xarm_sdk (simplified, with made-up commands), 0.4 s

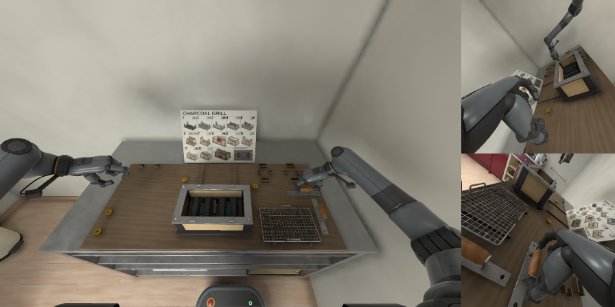R 538 -361 49, 1 0 -100, 12 99 0, 39, tips 17 8 116, 27 84 117, 6 44 75, -13 40 67. L 458 404 231, 13 -28 -95, -40 86 -31, 23, tips 17 -19 108, 26 -73 109, 6 -44 74, -13 -40 66. Base. Head 0 45. Camera 132 0 694, 71 0 -71, 0 -100 0
right.set_servo_cartesian([538.0, -360.9, 48.8, 179.8, 0.5, 173.0])
right.set_gripper_position(349)
right.move_thumb(17.2, 8.1, 115.9)
right.move_index(27.2, 84.1, 117.0)
right.move_middle(5.6, 44.0, 74.7)
right.move_ring(-13.1, 40.1, 66.5)
left.set_servo_cartesian([458.2, 403.6, 231.0, -162.0, 0.3, -155.0])
left.set_gripper_position(200)
left.move_thumb(16.9, -19.3, 108.1)
left.move_index(26.3, -72.6, 108.5)
left.move_middle(5.6, -44.2, 74.3)
left.move_ring(-13.1, -40.2, 66.2)
base.move(0.0, 0.0, 0.0)
head.move(0.1, 45.1)

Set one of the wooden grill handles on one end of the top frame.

right.set_servo_cartesian([538.1, -360.8, 48.4, 179.8, 0.5, 173.0])
right.set_gripper_position(196)
right.move_thumb(18.1, 23.5, 113.8)
right.move_index(26.1, 72.5, 116.2)
right.move_middle(5.6, 44.0, 71.7)
right.move_ring(-13.1, 40.1, 63.5)
left.set_servo_cartesian([458.2, 403.8, 231.0, -162.0, 0.3, -155.0])
left.move_index(26.7, -73.2, 108.5)
left.move_middle(5.6, -44.3, 73.8)
left.move_ring(-13.3, -40.6, 66.1)
head.move(0.1, 45.2)
